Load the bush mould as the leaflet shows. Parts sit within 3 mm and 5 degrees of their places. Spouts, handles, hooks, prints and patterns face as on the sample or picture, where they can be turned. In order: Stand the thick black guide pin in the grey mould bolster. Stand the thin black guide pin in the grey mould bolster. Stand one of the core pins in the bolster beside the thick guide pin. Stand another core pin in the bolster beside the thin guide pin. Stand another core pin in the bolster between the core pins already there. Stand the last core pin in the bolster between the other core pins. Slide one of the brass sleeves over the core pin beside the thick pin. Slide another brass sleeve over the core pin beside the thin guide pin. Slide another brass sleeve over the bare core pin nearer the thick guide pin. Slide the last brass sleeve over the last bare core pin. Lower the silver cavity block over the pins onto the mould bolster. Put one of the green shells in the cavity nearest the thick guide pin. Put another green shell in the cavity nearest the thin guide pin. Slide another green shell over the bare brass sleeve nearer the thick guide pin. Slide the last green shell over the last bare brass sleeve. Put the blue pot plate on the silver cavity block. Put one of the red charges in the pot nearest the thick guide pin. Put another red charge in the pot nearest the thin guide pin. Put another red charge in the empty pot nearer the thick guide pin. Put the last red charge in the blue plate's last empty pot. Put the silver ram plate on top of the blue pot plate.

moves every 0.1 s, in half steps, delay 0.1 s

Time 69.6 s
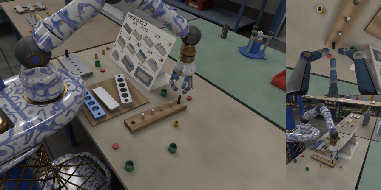C540 R550647437500600500453500588027t500478647i519511647m482510646e478546441

R499528497
R499540497
R501544498
R501538498
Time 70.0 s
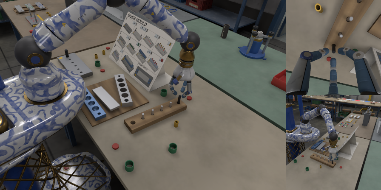C540 R550654437500600500453500588027t500478647i519511647m482510646e480549441

R500530500
R500516500
R500504500
hold
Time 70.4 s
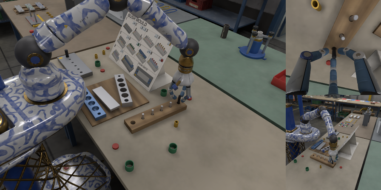C540 R550660437500600500453500588027t500478647i519511647m482510646e482552441

hold
Rt500505500i495497500m503498501
hold
Rt500505500i495497500m504498500
Rt500505500i495497500m505497500
Rt500505500i495497500m505497500
